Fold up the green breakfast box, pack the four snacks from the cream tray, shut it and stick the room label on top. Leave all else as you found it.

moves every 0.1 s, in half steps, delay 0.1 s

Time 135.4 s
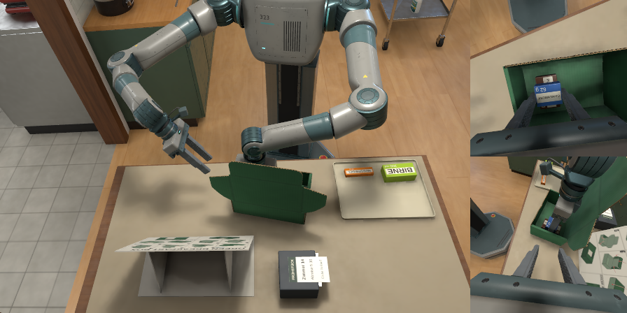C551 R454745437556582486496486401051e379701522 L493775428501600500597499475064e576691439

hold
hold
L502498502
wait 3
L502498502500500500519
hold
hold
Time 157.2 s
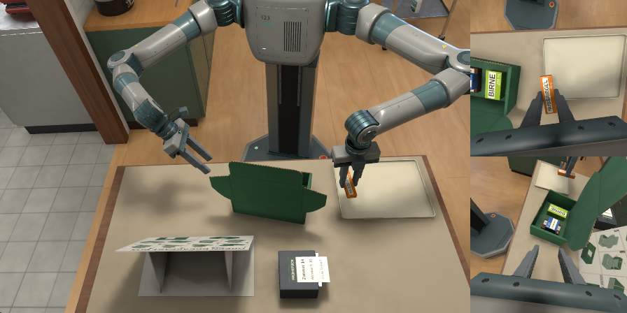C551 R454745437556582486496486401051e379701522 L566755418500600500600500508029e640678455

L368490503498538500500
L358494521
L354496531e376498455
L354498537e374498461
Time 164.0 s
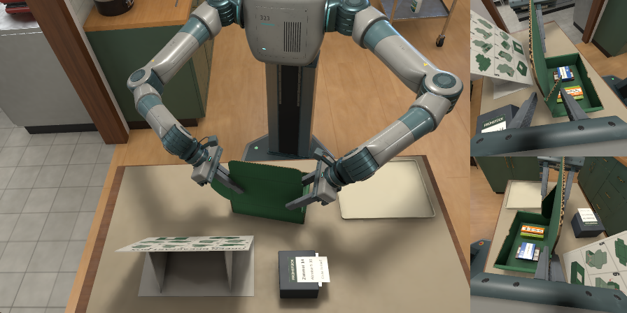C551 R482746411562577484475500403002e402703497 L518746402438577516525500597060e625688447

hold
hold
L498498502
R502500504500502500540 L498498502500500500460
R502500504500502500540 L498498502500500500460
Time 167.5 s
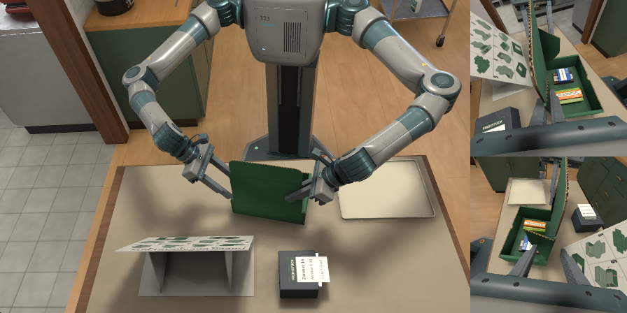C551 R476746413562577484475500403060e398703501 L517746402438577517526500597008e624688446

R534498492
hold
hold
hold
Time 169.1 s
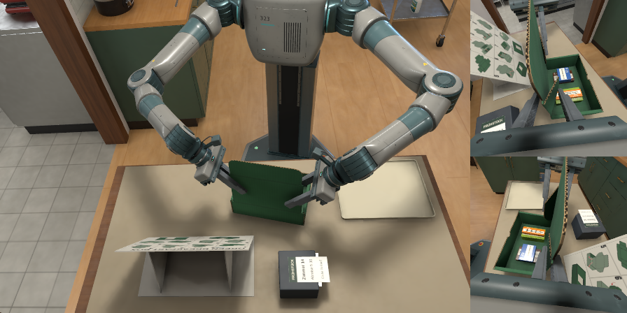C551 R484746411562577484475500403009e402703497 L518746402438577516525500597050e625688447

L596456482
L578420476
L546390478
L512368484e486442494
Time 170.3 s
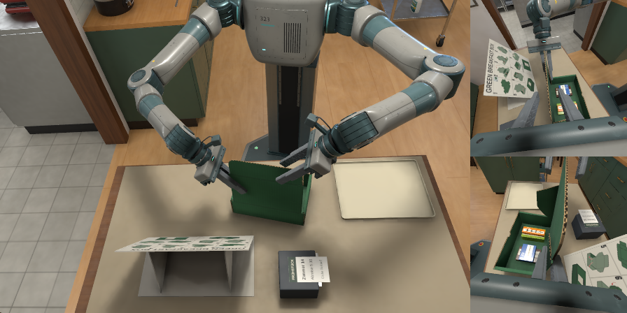C551 R484746411562577484475500403009e402703497 L508714403436575516525500597049e620672445

L448492574
L488506584
L510522584e538502512
L516542576
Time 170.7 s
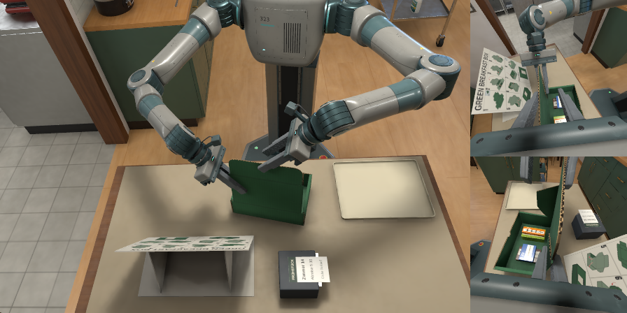C551 R484746411562577484475500403009e402703497 L499713414435575515524501597050e617671444

L514564570
R498498496 L510584554
L508590540
L504570526
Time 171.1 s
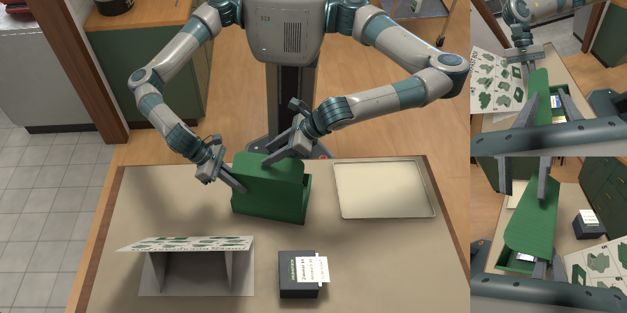C551 R484746411562577484476499403009e402703497 L502721424434574515524502597050e624673447

hold
hold
hold
hold
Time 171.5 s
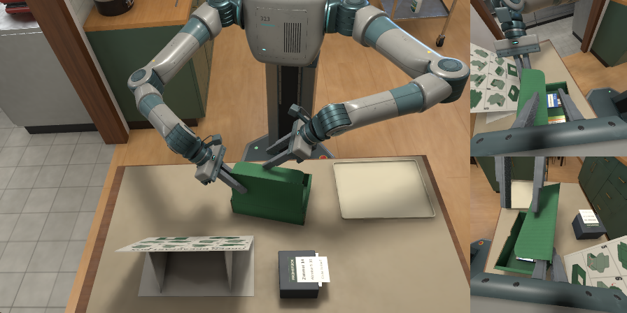C551 R484746411562577484476500403009e402703497 L502728426434574515524502597050e625677447

hold
R500498502500500500500
hold
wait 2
R500498502500500500500
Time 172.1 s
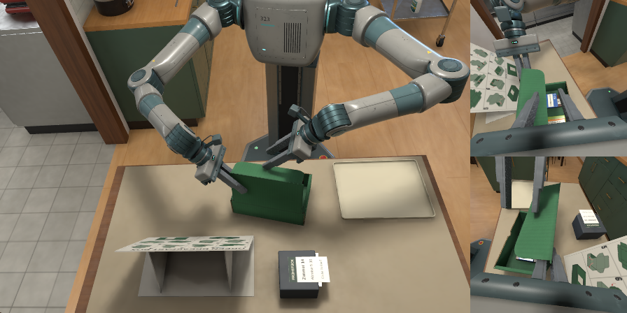C551 R484746411562577484476499403009e402703497 L502728426434574515524501597050e625677447

hold
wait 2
R500498502500500500540
R500498502500500500540
R502498504500500500524
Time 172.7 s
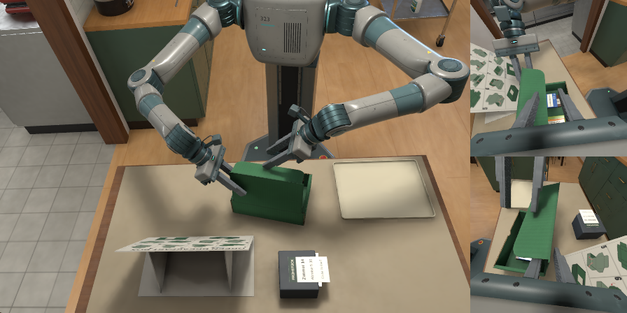C551 R483746411562577484477499403041e402703497 L502728426435574516524501597049e625677447

hold
R498496506500502500500
R476496516502504498500
R446492528
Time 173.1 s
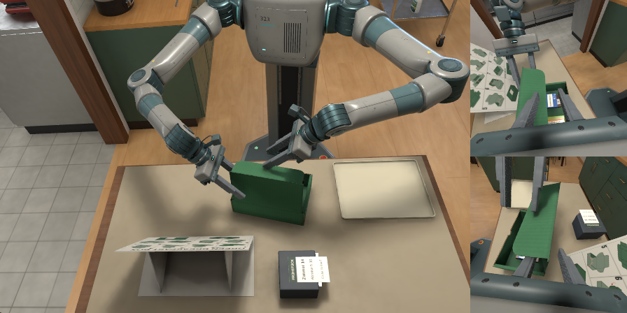C551 R483746411562577485477499403050e402703497 L502728426435574516524501597049e625677447

R412480530
R390476517
R398502481
R418542446500500500500 L502506508
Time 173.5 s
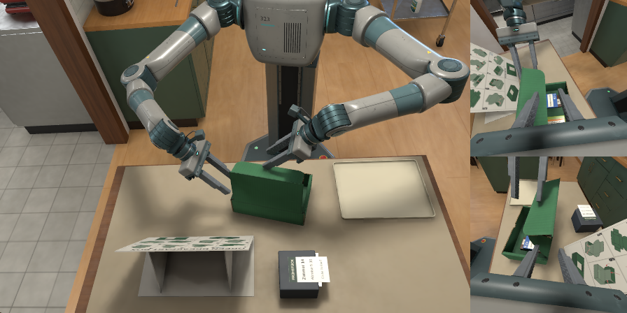C551 R470743415562576484475500403050e395702503 L502728426435574516524501597049e625677447

R452584432 L508518530
R484608436 L514532554
R516618456 L518546572
R542616474 L520554578
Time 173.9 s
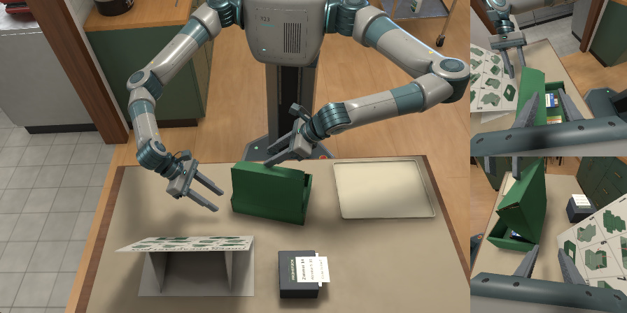C551 R462756405563576485476501403050e400706500 L503731431435574516524501597049e627678448

R562592488 L518566576
R568564494 L516574568
R552534498 L512582560e512532504
L510586552e508534504
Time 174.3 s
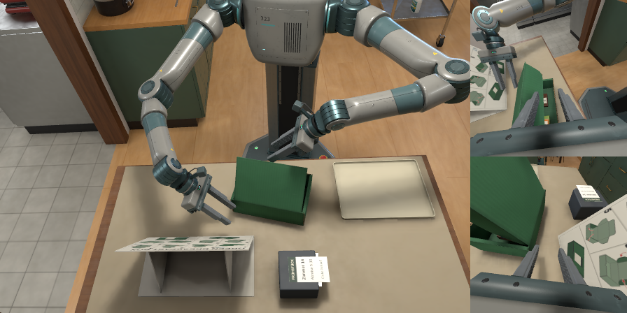C551 R471771402563576484475500403050e408714496 L507740443435574515524501597049e633681450

L508592542e504538502
L506590534
L504584530
L504570524
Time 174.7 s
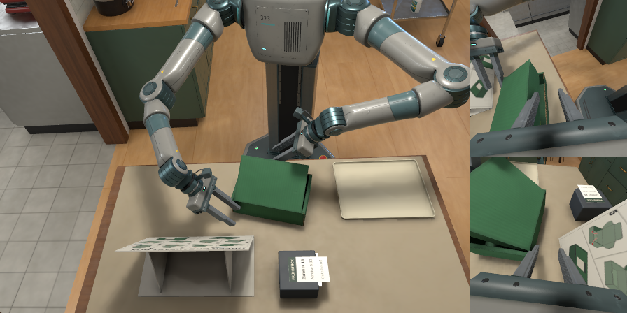C551 R474772402562577484475500403050e409715495 L508752449435574516524500597049e634687451

R500498502 L504546516
hold
L500510502
hold
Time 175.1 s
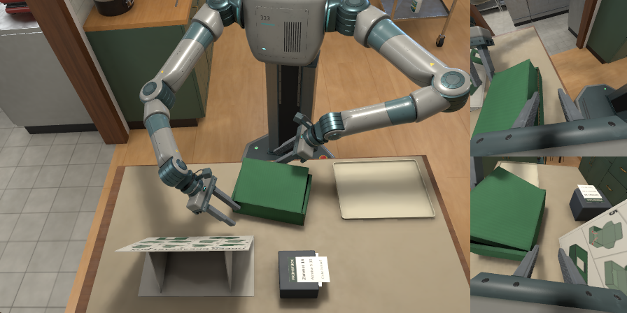C551 R474772402562577484475500403050e409715495 L509761452435574516524500597049e635691452

hold
R500492502500500500460
R498456500500500500460
R498414500500500500460
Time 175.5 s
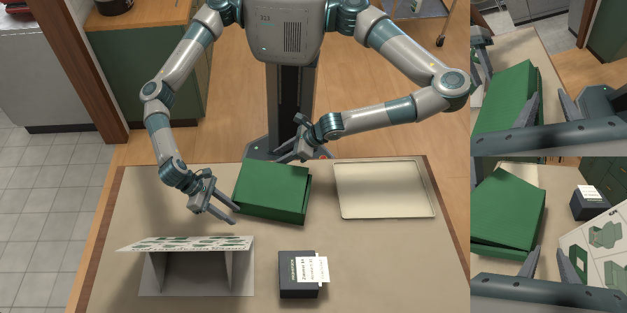C551 R474771402562577484475500403026e409715495 L509761452435574516524500597049e635691452

R502386510
R510382528
R528406560
R542432590
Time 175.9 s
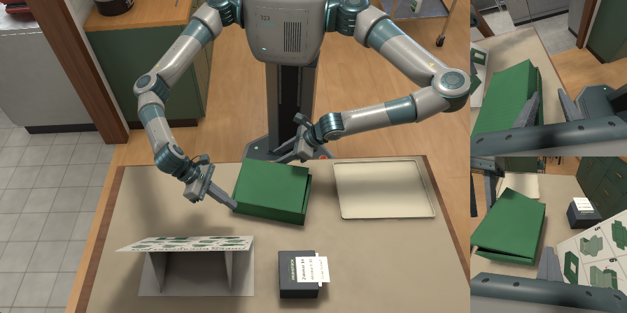C551 R474755404562577484475500403000e406708495 L509761452435574516524500597049e635691452

R555454610
R559464618
R561474616
R561486608e466500532 L506498498
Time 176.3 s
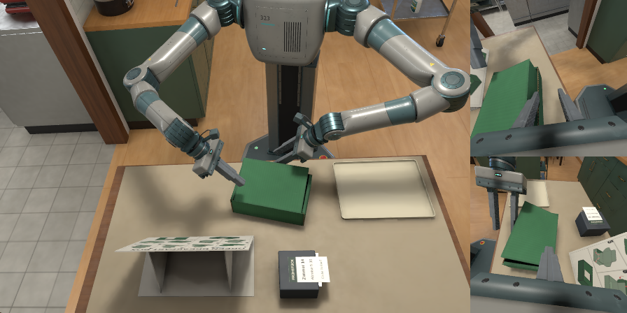C551 R481747418562577483475499403000e397705502 L509761452435574516524500597049e635691452

R556514582e482506518 L538484508
R550538554e498520506 L578468514
R536552530 L610454509
R526556520 L624450499e604474573
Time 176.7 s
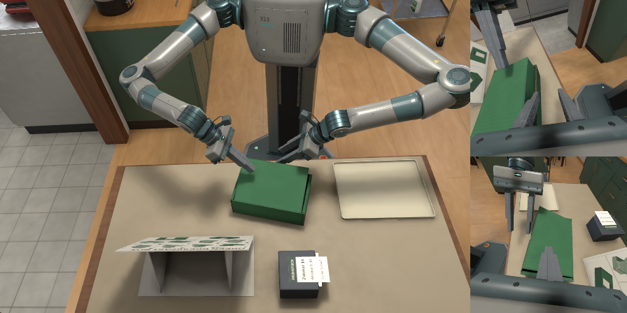C551 R490748432562577483475499403000e392705506 L513760453435574516524500597049e640690454

R514554514 L628450487500502500500
R508554510 L624450475498504500500
R506556510 L612454449490510498500
R506554508 L596460423480518496500
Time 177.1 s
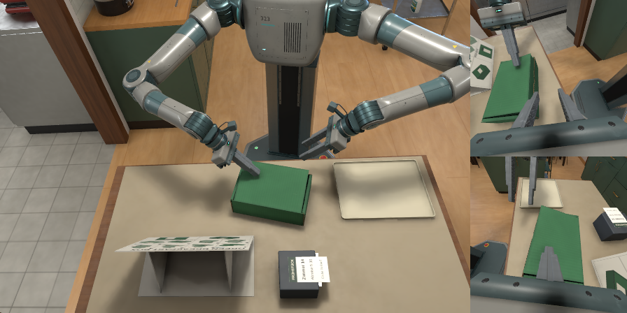C551 R494758434562577484475500403000e393710507 L536751451435574516525501597049e657687467

R504538506 L565470394468528496500
R500514504 L535480374458536494500e476490474
R482466508 L513488362452540494500e454492454
R458428516 L501490356450540494500e442492444
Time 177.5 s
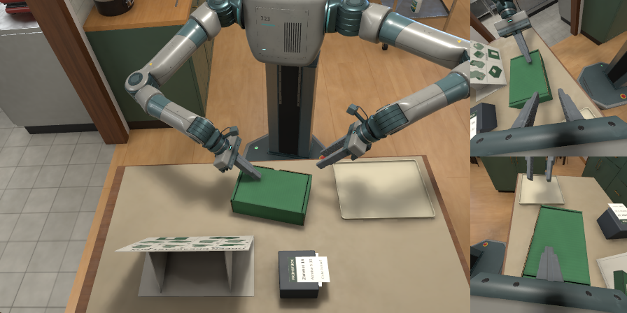C551 R494763435562577484475500403000e394714508 L547746434438578512539517590049e661685471

R428408528 L499492356450540494500e440496446
R406414542 L497490356448540494500e436498446
R390430553 L497490356448540494500e434502448
R382442559 L495490354448540494500e432502448
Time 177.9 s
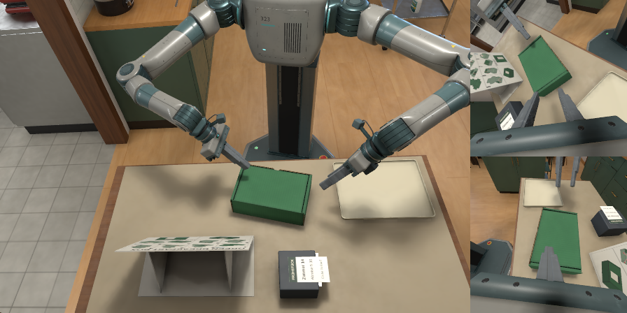C551 R485752438562577484475500403000e387707513 L547745413442581505557536574049e653684463

R378448561 L495492354448540494500
R376452561 L493492354448540494500
R378452561 L495492354448540494500
R384454559 L495492354448540494500
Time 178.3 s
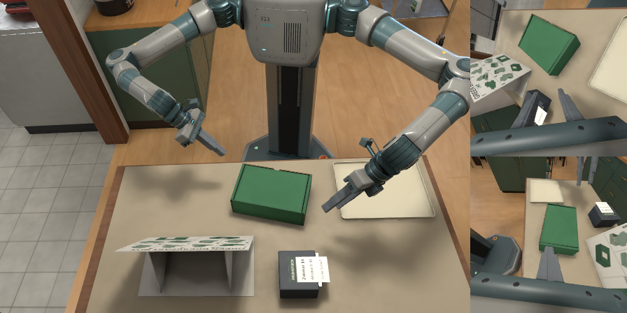C551 R463742448562576483475500403000e376702528 L546744387444583494573553543049e643685456

R416466544 L495490354446540494500
L495498360448538494500
L495532386458530494500
L498566418470522496500
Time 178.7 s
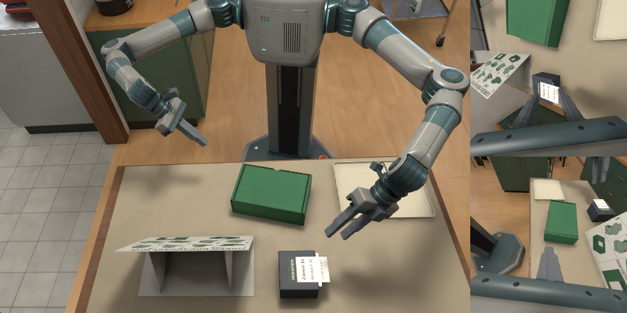C551 R450737455562576484475500403000e370699540 L546742364444581484581558510049e630688449

L500566454482512498500
hold
L500514494
hold
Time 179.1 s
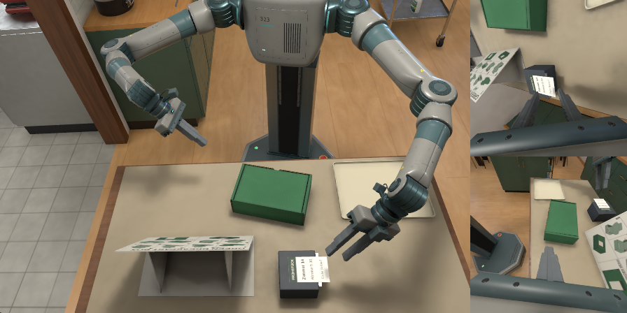C551 R450738454562577484475500403000e370699540 L546751356443580481582558498049e622694446

hold
hold
hold
hold
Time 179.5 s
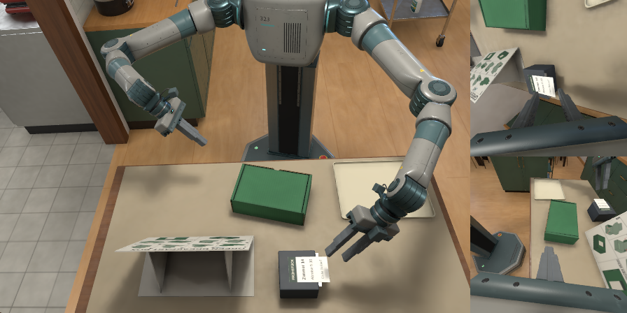C551 R450737455562577484475500403000e370699540 L545752356443580480582558498049e622694446

R502498502 L502498504
hold
hold
L502498502
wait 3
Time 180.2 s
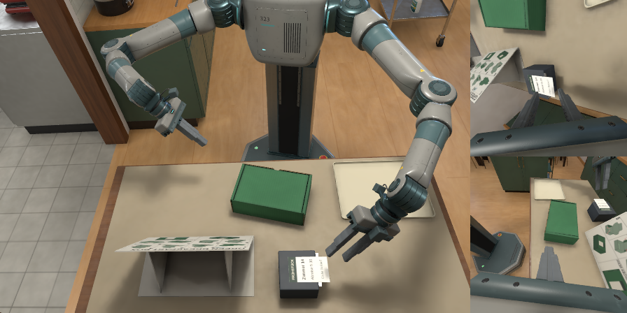C551 R451737455562577484475500403000e370699540 L546752356443580480582558498049e622694446

L488516496
L474532488498500498500
L466546484
L466546486
L468544488
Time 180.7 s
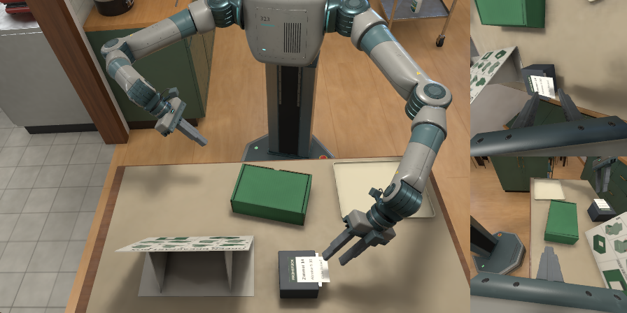C551 R451737455562577484475500403000e370699540 L543756354444580479582557497049e618696445

L472538492
L480526494
hold
hold
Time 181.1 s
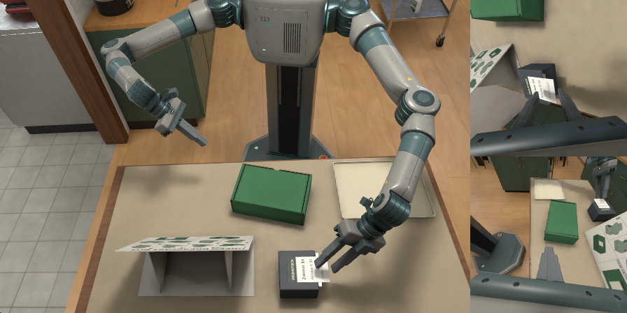C551 R450737455562577484475500403000e370699540 L538763352444580479582557497049e612700443

hold
hold
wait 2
L502498504500500500460
L502498504500500500460
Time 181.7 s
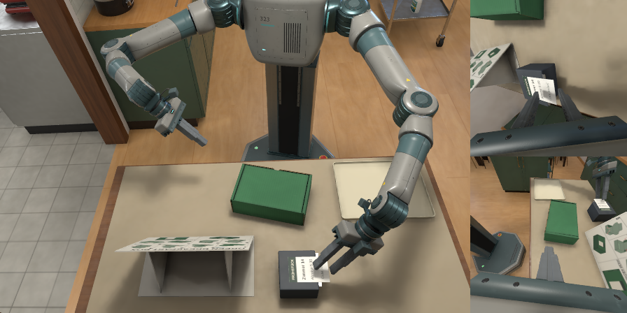C551 R450737455562577484475500403000e370699540 L537764352444580479582557497049e611700443

L502496504500500500460
L490494504
R498500500
hold
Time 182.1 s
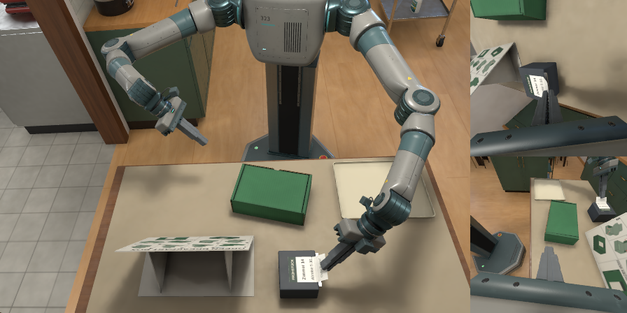C551 R451737455562577484475500403000e370699540 L538761352443579478581558498002e612699443

hold
hold
hold
hold
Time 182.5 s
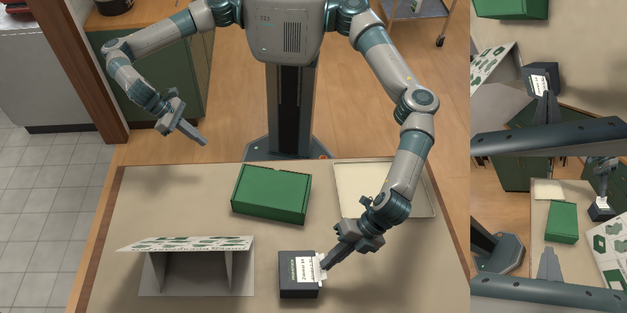C551 R450737455562576484475500403000e370699540 L537760352442579478581559498001e612700443

L500514504
L496492504
L492470504
L488448504
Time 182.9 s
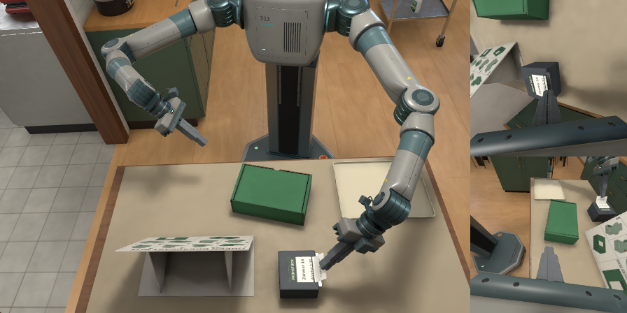C551 R450738455562576484475500403000e370699540 L537760352442579479581559498000e612699443

L486424504
L482408506
L480406506
L478406506
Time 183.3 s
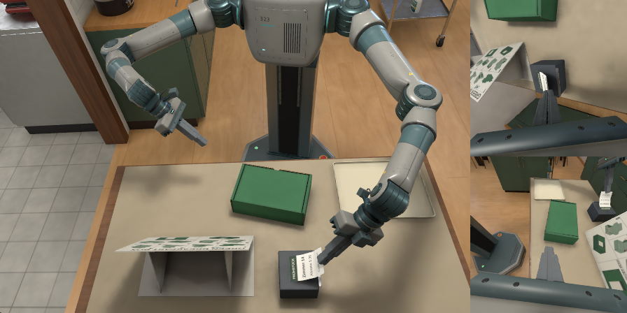C551 R450737454562577484475500403000e370699540 L535751352444580479582557497000e611694442

L472412516500494500500
L464420536500482500500
L460440562500468500500
L456462584500456502500
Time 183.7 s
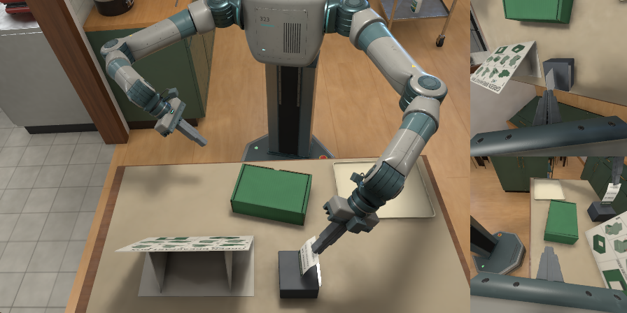C551 R450737454562576484475500403000e370699540 L530737354445580477583556500000e612686442

L456484598500450502500
L455496604500448504500
L455500604500448502500e512476506
L455502610500446502500e492486498
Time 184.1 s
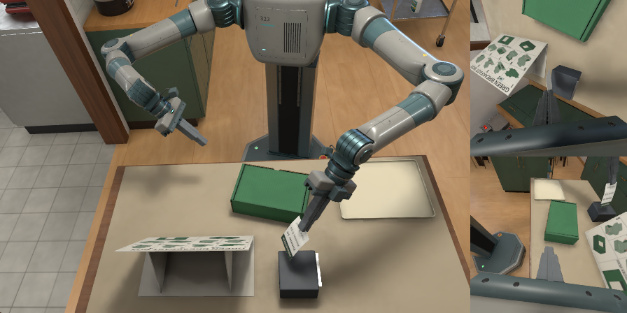C551 R451737455562576484475500403000e370699540 L522733369454580461579557524000e622679446

L453502616502442502500e466494488
R520506478 L451500620500438502500e448490482
R546520448500502500500 L451500622500434502500
R572532420 L453502624500434502500
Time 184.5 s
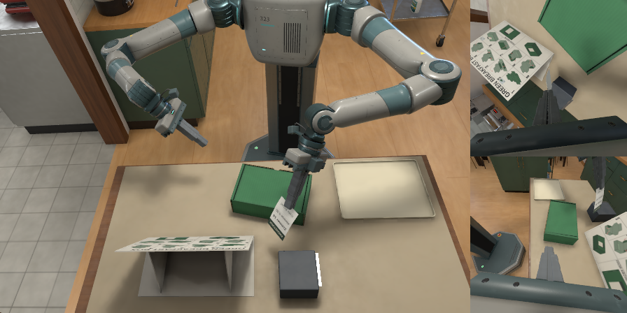C551 R451737454562576484475500403000e370699540 L515733385466580451569557545000e619676445

R584538404 L453502624500434502500
R588538400498502500500 L455502626500434502500e356480477
R588538400498504500500 L455502628500434500500e338474483
R588538402 L459514620500438500500
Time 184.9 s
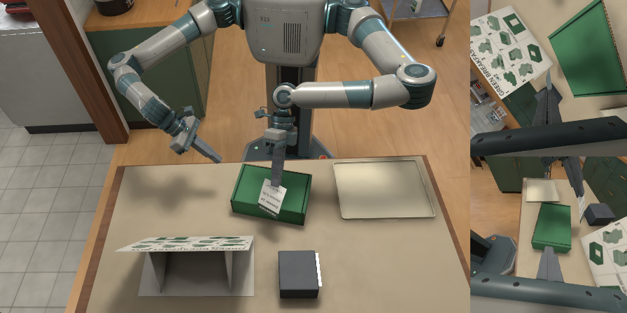C551 R464744438563576484475501403000e379703524 L506734407488580441545558568000e602674440

R588536402498504502500 L463532608500446500500e352502497
R570530422 L474538578500462500500e392510501
R544518452 L488526544500478498500e434504502
hold
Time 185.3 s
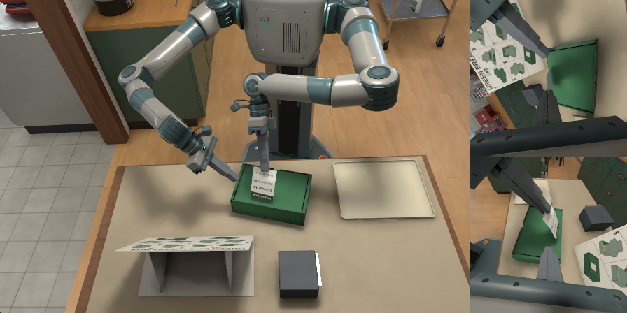C551 R477750423562577483473501404000e391706508 L500738423504579439524558578000e579673439

R508498496498502500500
hold
hold
hold
